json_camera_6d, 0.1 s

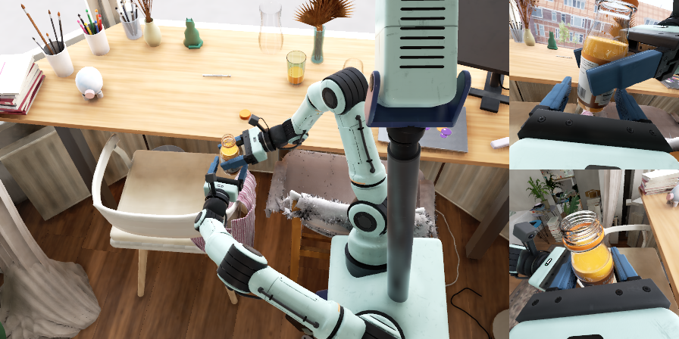R -89 -38 1496, -92 33 22, -14 -80 59, 60. L -72 -16 1534, 24 -74 63, 97 17 -17, 80. Camera 1341, -4 -59 -81
{"right": {"position": [-0.089, -0.038, 1.496], "rotation": [-0.372, -0.508, -0.777, -0.141, -0.796, 0.588], "gripper": 0.060}, "left": {"position": [-0.072, -0.016, 1.534], "rotation": [-0.016, -0.652, -0.758, 0.971, 0.172, -0.168], "gripper": 0.080}}

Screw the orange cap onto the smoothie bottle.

{"right": {"position": [-0.089, -0.039, 1.495], "rotation": [-0.372, -0.508, -0.777, -0.141, -0.796, 0.588], "gripper": 0.050}, "left": {"position": [-0.070, -0.019, 1.537], "rotation": [-0.016, -0.652, -0.758, 0.971, 0.171, -0.167], "gripper": 0.080}}
